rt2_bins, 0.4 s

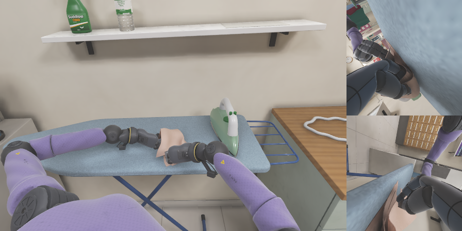R 524 295 913, 43 76 -49, -87 50 1, 0, tips 17 36 105, 26 42 106, 7 42 106. L 563 405 914, 96 14 -23, -10 98 18, 0, tips 16 -32 107, 26 -47 108, 7 -47 108. Camera 143 -130 1420, 58 63 -51, 72 -70 -5

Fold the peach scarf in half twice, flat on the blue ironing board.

0 132 131 128 136 176 104 255 127 120 131 128 135 131 128 132 129 129 128 127 128 128 128 255 128 128 128 128 128 128 128 128 128
